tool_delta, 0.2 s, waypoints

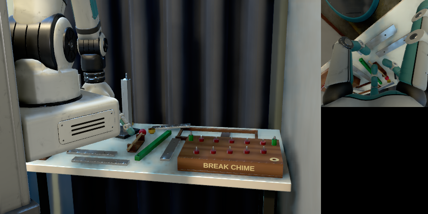R -191 348 1091, 0 100 1, 22 -1 98, 41, tips 0 -29 132, 111 -36 131, 17 23 133, -17 23 133, -113 -36 129. Base. Camera 448, -1 25 97, 100 2 0

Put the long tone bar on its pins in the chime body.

R500500522500500500501t500500500i502499498m500500500r500500500l500500500 B500500500
